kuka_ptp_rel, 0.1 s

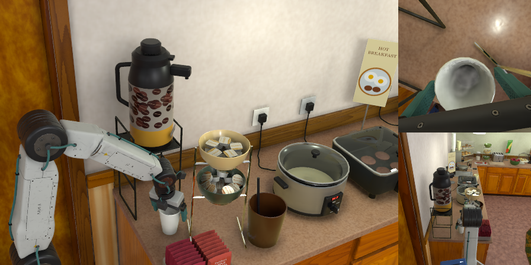R joints 51 5 126 15 37 136, 562 -383 83, 26 -8 -96, -31 -95 0, 104. Camera -693 -613 1224, 84 9 -53, 14 -99 5

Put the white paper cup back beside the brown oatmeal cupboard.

PTP_REL {A1 0.30, A2 -1.38, A3 0.49, A4 0.85, A5 0.14, A6 -0.32}
